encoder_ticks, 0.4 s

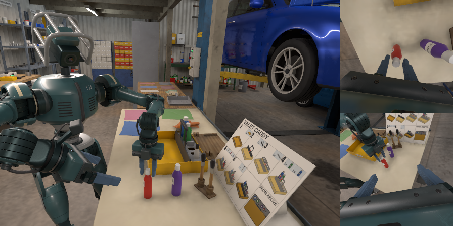R joints 87 41 -71 59 128 -78 -64, 612 -188 271, 14 81 -58, 99 -17 0, 110. L joints 84 12 -82 67 -97 95 -8, 544 40 119, -1 -1 -100, 88 47 -1, 36. Torso joints 408. Base. Camera 1032 -444 588, -60 74 -31, 77 64 4
3037,2514,1239,2715,3503,1165,1317,110,3008,2182,1121,2809,942,3125,1960,36,408,0,0,2048

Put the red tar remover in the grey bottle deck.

3037,2514,1239,2715,3504,1165,1317,110,3009,2180,1120,2807,943,3127,1960,29,408,0,0,2048
